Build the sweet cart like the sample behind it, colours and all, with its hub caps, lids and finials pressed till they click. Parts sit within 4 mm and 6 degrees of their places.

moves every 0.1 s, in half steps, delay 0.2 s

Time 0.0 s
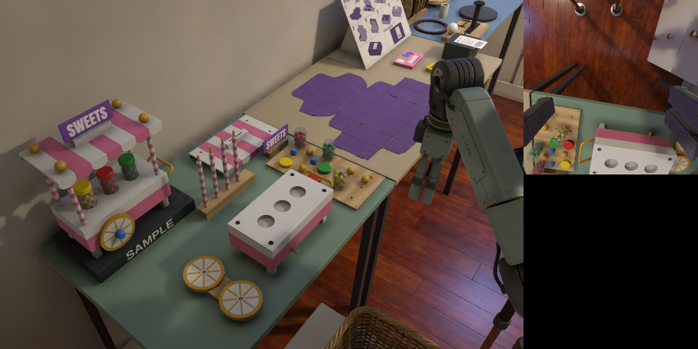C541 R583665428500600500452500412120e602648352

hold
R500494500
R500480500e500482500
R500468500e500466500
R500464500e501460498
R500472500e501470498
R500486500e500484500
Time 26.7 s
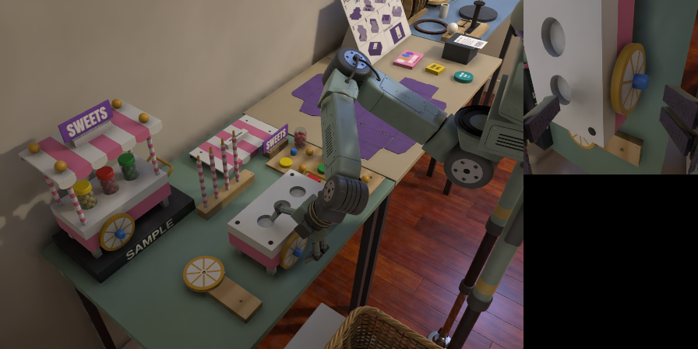C541 R511706426460586532567551446111e546636494

R487528511500500500476
R493518507
R498508503
hold
hold
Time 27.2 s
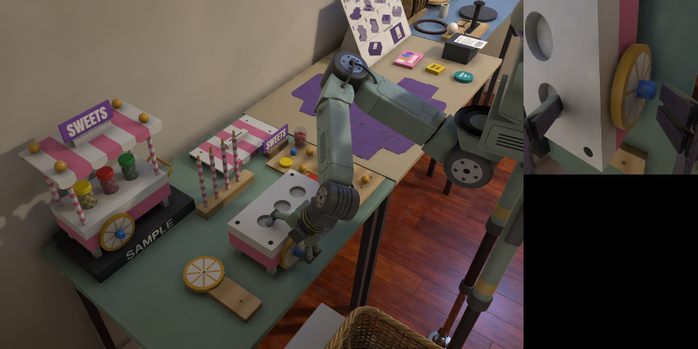C541 R508712428460586533566551446099e545639495

hold
hold
R500500500
hold
hold
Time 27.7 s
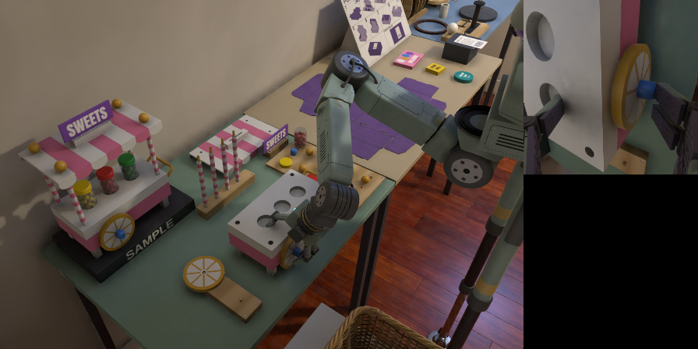C541 R508711428461586532567551445096e546639496

hold
hold
R500500500500500500500
hold
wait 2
R500502500502500501511
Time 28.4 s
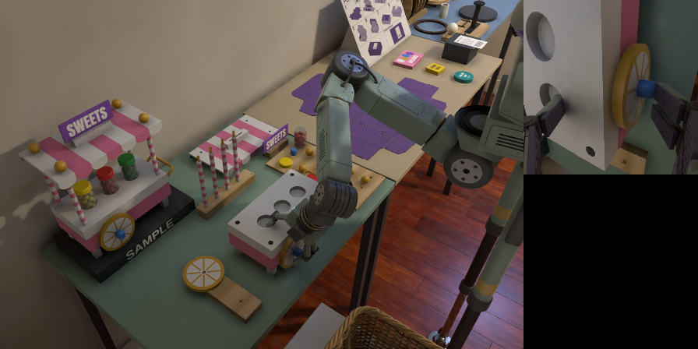C541 R508711428462587532567550445095e546639496

hold
hold
hold
R501494498
R507484493502500501500
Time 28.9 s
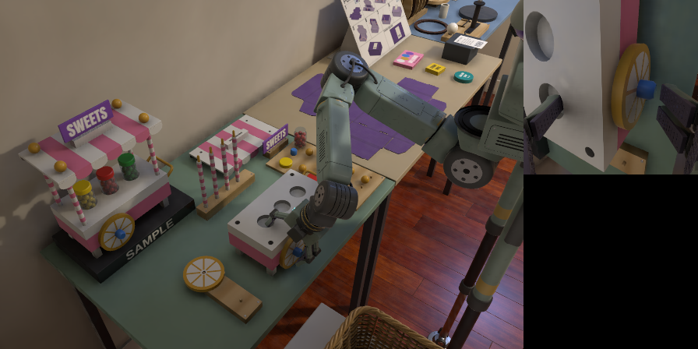C541 R508712428461586532567550445106e546639496

R517470487
R525452486498500499500e502498501
R524436498491500491500e506518526
R520430524480500476500e524524562
R514434549471500465460e542526585
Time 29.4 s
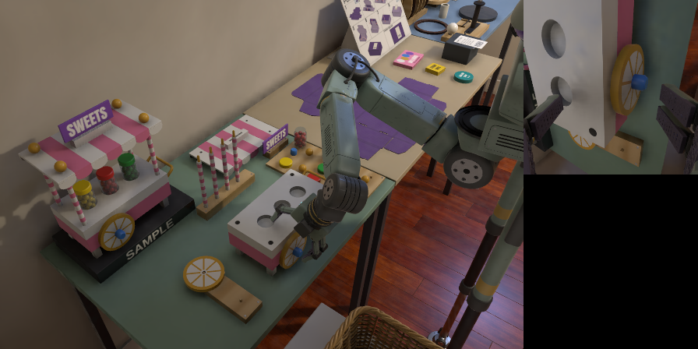C541 R513701426463588530568548444106e546639497

R511442567468500459500e547540588
R506462566469500461500e541550576
R502492556472500467500e531552557
R500518537482500477500
R500530520491500489500
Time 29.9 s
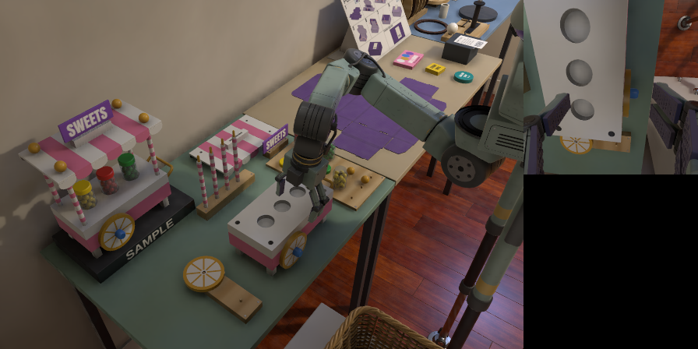C541 R515689441495600504578507437084e557649518

R501530506
hold
R500504500
hold
hold
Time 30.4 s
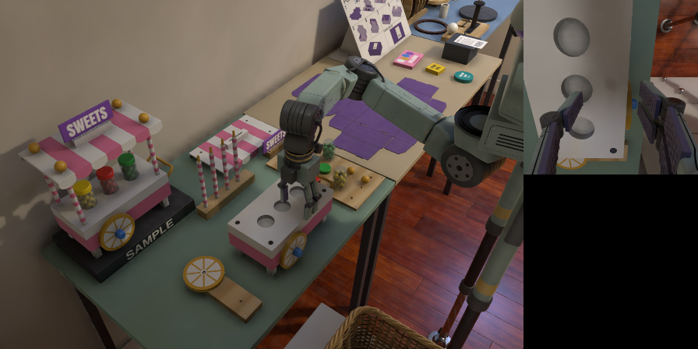C541 R515695444500600500578500437066e558655520

hold
hold
R499500502
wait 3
R500514500
R499530502
R499536502
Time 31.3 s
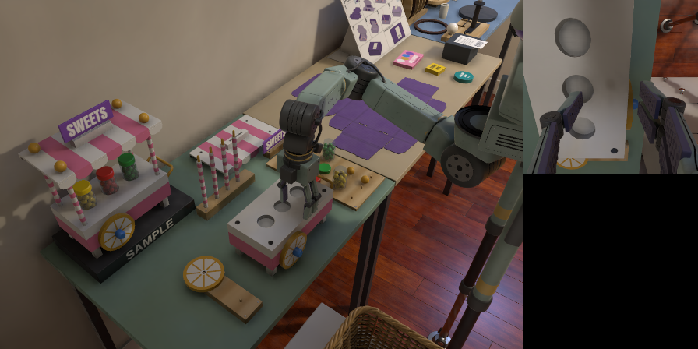C541 R515696444500600500578500437066e558655521

R502532501501500498460
R502520501501500498460
R500510500500500500460
R500502500499500502460
R500500500500500500460
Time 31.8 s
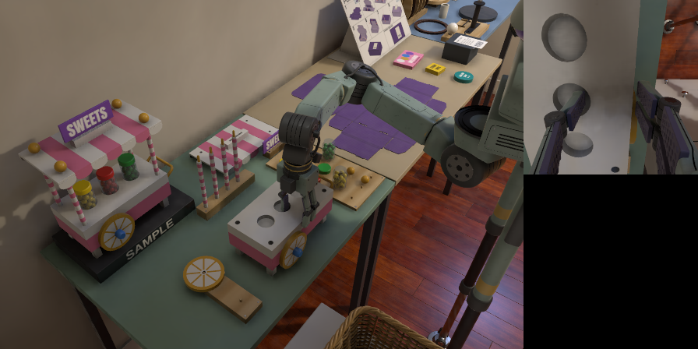C541 R515703444500600500578500437053e558659521

R497500500500500500490
R497500500500500500490
R499500502500500500490
hold
hold
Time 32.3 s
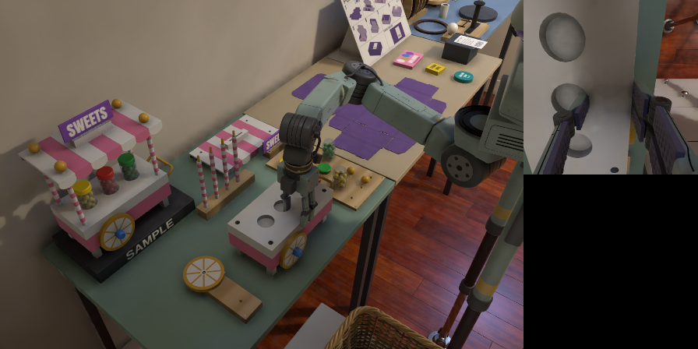C541 R515703444500600500578500437048e558659522

R495500496500514500500
R490500493500530500500
R482498487500556500500
R475498484502580501500
R468498487502590501500
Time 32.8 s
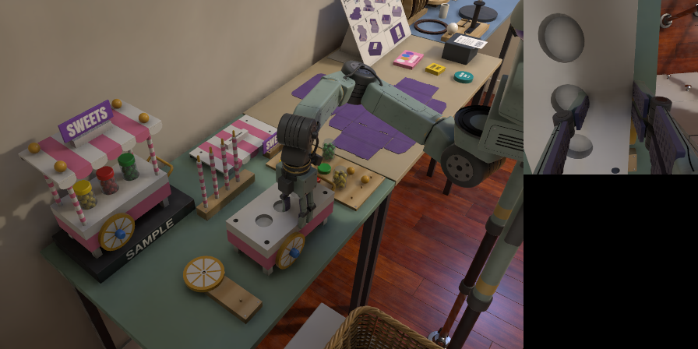C541 R513703442500600500563499423049e557657520

R464496491500594503500
R465496497500592500500
R468496499500586500500
R476496502499566502500
R485496504500544503500
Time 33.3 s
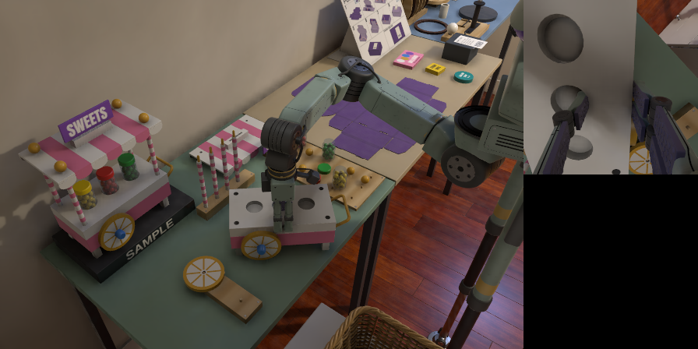C541 R504703440501600500489500401049e554651515

R493496503502524501500
hold
hold
hold
hold
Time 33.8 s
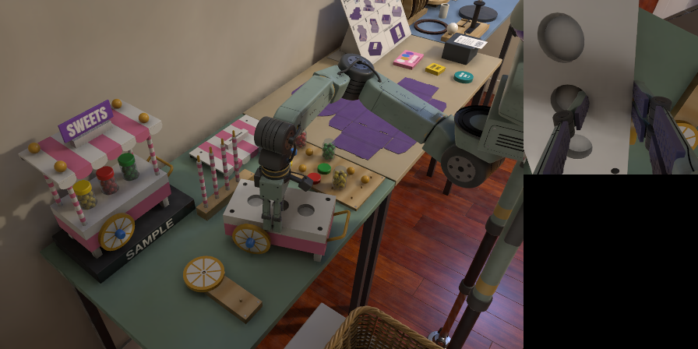C541 R502703441500600500471500404048e554650515

R503496500
R503494500
R506492499
hold
R503492500
R500492500500502500500
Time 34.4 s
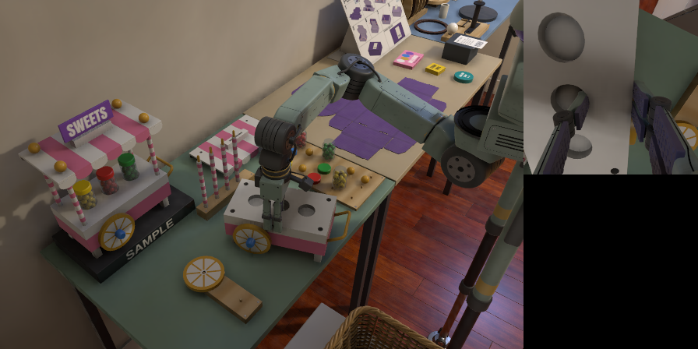C541 R503703441500600500470500405048e554650515

R500498500500500500500
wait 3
R502498501500500500516
hold
R500500500
hold
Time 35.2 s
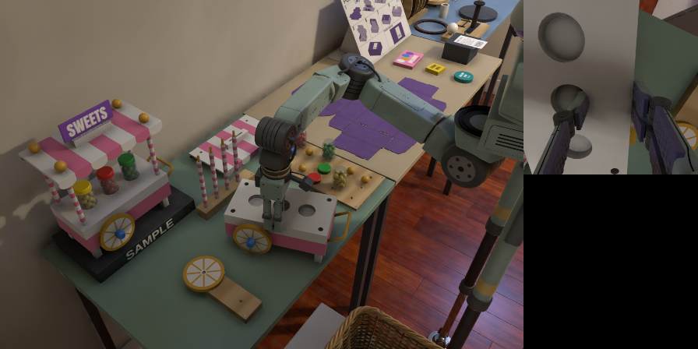C541 R503703441500600500470500405052e554650515

R500500500
R500486500500502500500
R500466500500502500540
R495448496503514500540
R487438493506530502540
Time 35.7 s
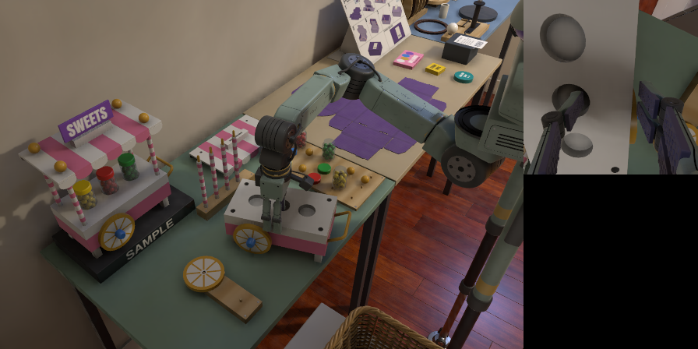C541 R503701441500600500469500405064e554648514

R479446488509554504540
R472462485513576507535
R467478484516588509500e481460444
R466488483515590513500e473484448
R466494483514592518500e474488447
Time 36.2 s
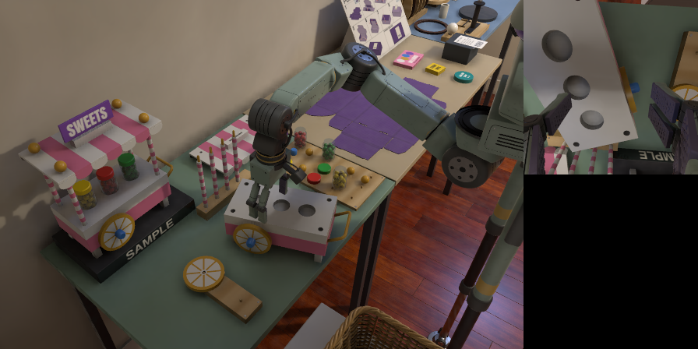C541 R498687438498600509429505430099e552636503

R467498481513590519500
R467500481514588522500
R467502481513588527500e475502450
R467506484512586528500e472512453
R466510483511588530500
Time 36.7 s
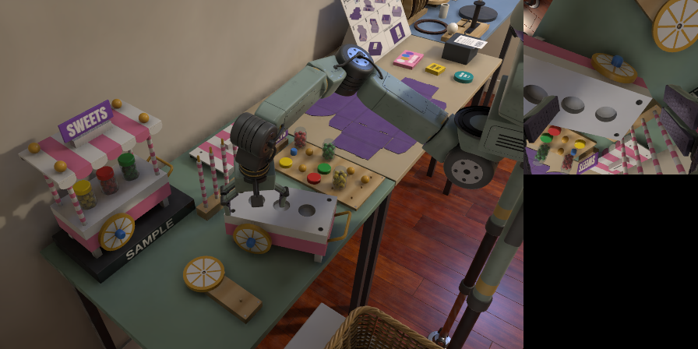C541 R488686433496597525401493508112e545633488

R467508481511586535500
R467508481510584537500
R466510483509584539500
R466512483510582541500
R467514481509582546500
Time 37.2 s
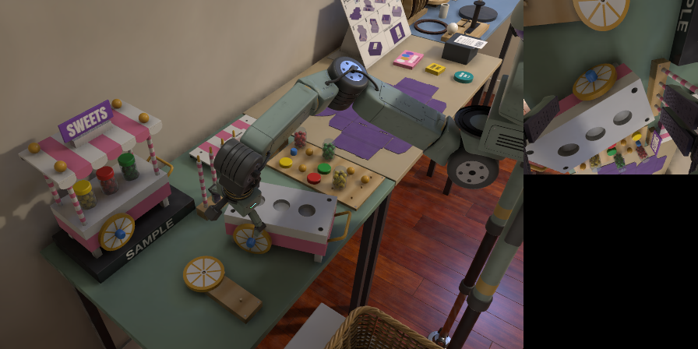C541 R479689428493592539444464574112e540634473

R467516481508580547500
R466518483508578550500
R467518481509576553500
R467520481507574555500
R467524481506574556500
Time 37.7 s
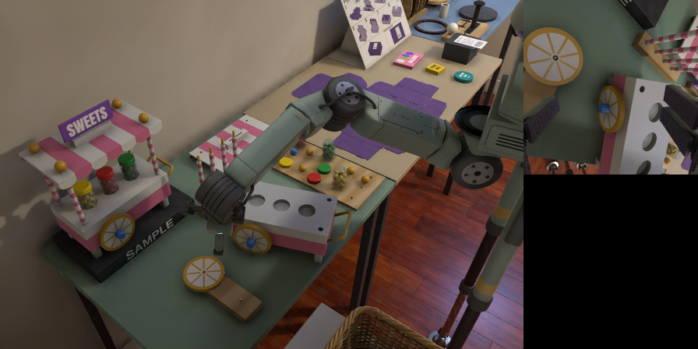C541 R470693423490584553528451583112e536638456

R466532483507572559500
R467538481505568561500
R470552483503560557500
R475564487504550550500
R484562491504532532500
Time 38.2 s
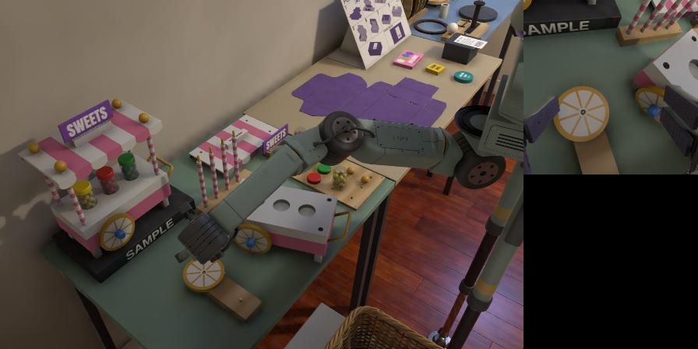C541 R461701418488574566591482538112e534651438

R494548495
R498526499500500503500
hold
hold
R500500500
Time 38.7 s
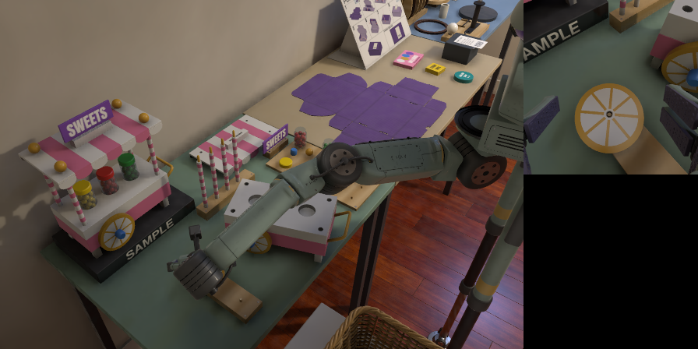C541 R458713416487570570598500519112e534659433

hold
hold
R500502500
R500504500
hold
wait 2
